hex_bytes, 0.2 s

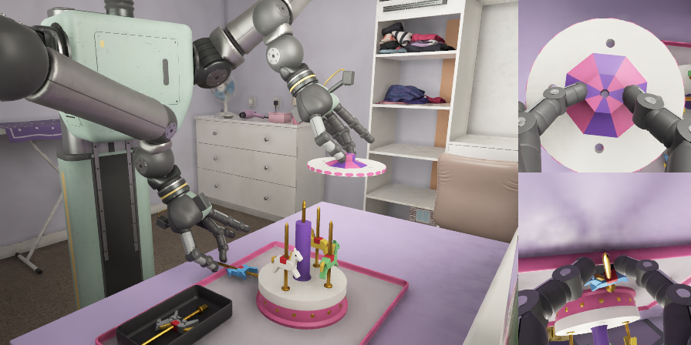R -85 341 695, 51 85 -12, 44 -14 89, 15, tips 0 -17 144, 23 101 131, 0 16 147, -23 100 131. L 168 130 730, 50 81 -30, -58 5 -81, 26, tips 0 23 144, 23 -89 140, 0 -21 146, -23 -77 145. Camera 373, 0 23 97, 100 0 0

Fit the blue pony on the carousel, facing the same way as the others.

814806814800800800F4B8008287F38007B584A8007E47E68007BB838800801800800800800E8C800800800800800800800800800800800800
